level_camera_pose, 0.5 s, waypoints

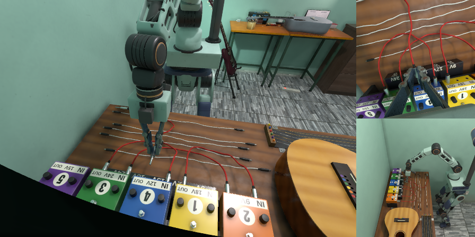R -69 416 310, -2 99 -14, 99 0 -14, 12. Base. Camera 545, 1 69 73, 100 -1 0
R483604327498599486599500486012 B500500500

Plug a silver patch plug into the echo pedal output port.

R479610321497599486598500482000
